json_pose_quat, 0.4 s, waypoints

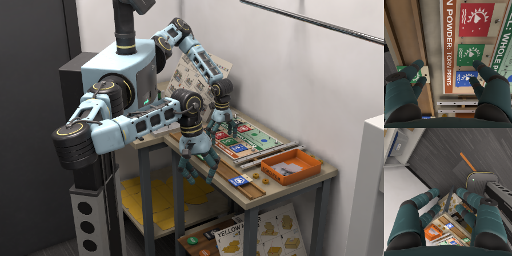R 364 -298 288, 17 0 -98, -98 0 -17, 30, tips 19 -23 131, 19 23 131, -19 23 131, -19 -23 131. L 288 404 50, 0 1 -100, 72 70 1, 89, tips 19 53 131, 19 -52 131, -19 -52 131, -19 52 131. Base. Camera 636 -1456 1018, -22 87 -44, 97 24 -2
{"right": {"position": [0.364, -0.298, 0.288], "rotation": [0.061, -0.706, 0.703, -0.062], "gripper": 0.030, "thumb": [0.019, -0.023, 0.131], "index": [0.019, 0.023, 0.131], "middle": [-0.019, 0.023, 0.131], "ring": [-0.019, -0.023, 0.131]}, "left": {"position": [0.288, 0.404, 0.050], "rotation": [0.000, -0.390, -0.921, -0.004], "gripper": 0.089, "thumb": [0.019, 0.053, 0.131], "index": [0.019, -0.052, 0.131], "middle": [-0.019, -0.052, 0.131], "ring": [-0.019, 0.052, 0.131]}, "base": [0.000, 0.000, 0.000]}

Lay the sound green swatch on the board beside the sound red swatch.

{"right": {"position": [0.364, -0.299, 0.288], "rotation": [0.062, -0.706, 0.703, -0.061], "index": [0.019, 0.024, 0.131]}, "left": {"position": [0.247, 0.321, 0.041], "rotation": [0.001, -0.390, -0.921, 0.001], "gripper": 0.088}}
